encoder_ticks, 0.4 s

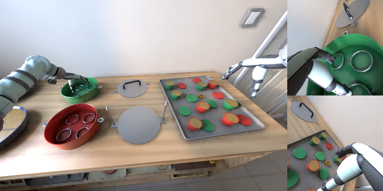R joints 86 97 -43 116 122 -88 55, 499 -286 214, -1 0 -100, 95 31 0, 81, tips 13 -10 103, 18 89 104, 3 90 105. L joints 76 68 -46 49 129 -82 -23, 666 430 44, 0 0 -100, -77 64 0, 76, tips 13 4 104, 18 -84 106, 3 -84 105. Torso joints 154. Base. Head 4 29. Camera 214 7 419, 73 6 -68, 7 -100 -2
3031,3150,1559,3370,3439,1050,2673,81,13,-10,103,18,89,104,3,90,105,2909,2819,1529,2607,3516,1116,1783,76,13,4,104,18,-84,106,3,-84,105,154,0,0,2048,2092,2376

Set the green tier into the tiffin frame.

3031,3149,1559,3370,3438,1049,2674,81,13,-10,103,18,89,104,3,90,105,2872,2798,1539,2597,3499,1155,1746,76,13,5,104,18,-84,106,3,-84,105,154,0,0,2048,2093,2378
